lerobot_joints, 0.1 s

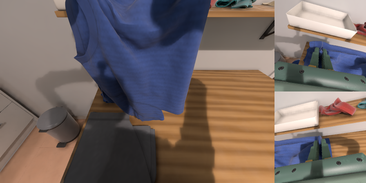R joints 158 36 -85 115 -131 105 43, 508 -104 1236, 87 9 -48, 10 -99 0, 10. L joints 151 31 -78 114 121 -123 -57, 509 103 1230, 87 0 -49, 0 -100 0, 10. Torso joints 172. Base. Head 0 45. Camera 227 0 1205, 71 0 -70, 0 -100 0
{"right_j1.pos": 157.9, "right_j2.pos": 35.8, "right_j3.pos": -85.3, "right_j4.pos": 115.4, "right_j5.pos": -130.6, "right_j6.pos": 105.5, "right_j7.pos": 43.0, "right_grip.pos": 9, "left_j1.pos": 150.6, "left_j2.pos": 31.2, "left_j3.pos": -77.5, "left_j4.pos": 114.0, "left_j5.pos": 120.7, "left_j6.pos": -123.1, "left_j7.pos": -57.0, "left_grip.pos": 9, "t1.pos": 171.9, "forward.pos": 0.0, "left.pos": 0.0, "turn_left.pos": 0.0, "pan.pos": 0.0, "tilt.pos": 44.8}

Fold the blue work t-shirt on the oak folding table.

{"right_j1.pos": 157.9, "right_j2.pos": 35.2, "right_j3.pos": -82.6, "right_j4.pos": 114.0, "right_j5.pos": -130.5, "right_j6.pos": 109.2, "right_j7.pos": 40.0, "right_grip.pos": 5, "left_j1.pos": 152.8, "left_j2.pos": 30.9, "left_j3.pos": -77.4, "left_j4.pos": 112.6, "left_j5.pos": 124.3, "left_j6.pos": -123.8, "left_j7.pos": -57.2, "left_grip.pos": 5, "t1.pos": 171.7, "forward.pos": 0.1, "left.pos": 0.2, "turn_left.pos": 0.0, "pan.pos": -0.1, "tilt.pos": 44.7}
